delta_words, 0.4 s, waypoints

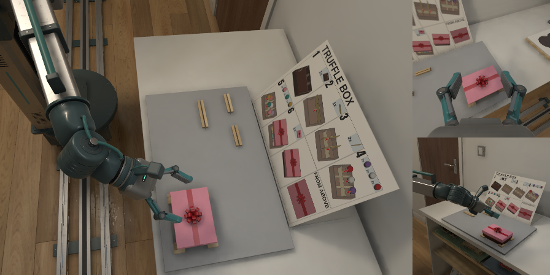R 10 660 199, 82 54 -18, -22 0 -98, 80. Camera 837, 8 88 47, 100 -9 0

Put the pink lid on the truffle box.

done
